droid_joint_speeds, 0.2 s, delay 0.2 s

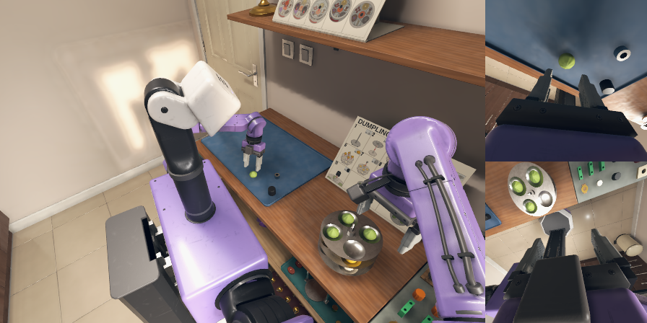R joints 152 54 67 112 0 -131 103, 369 -209 397, 0 0 -100, 0 -100 0, 94. L joints 131 92 39 112 61 109 18, 366 418 74, -21 -13 -97, 54 -84 0, 52. Torso joints 766. Base. Camera 22 -379 863, 27 71 -66, 90 -43 -10

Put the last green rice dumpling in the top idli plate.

[0.00, 0.00, 0.00, 0.00, 0.00, 0.00, 0.00, 0.00, -0.12, -0.10, -0.16, -0.08, 0.16, -0.39, 0.14, 0.44, 0.000, 0.000, 0.000, 0.00]
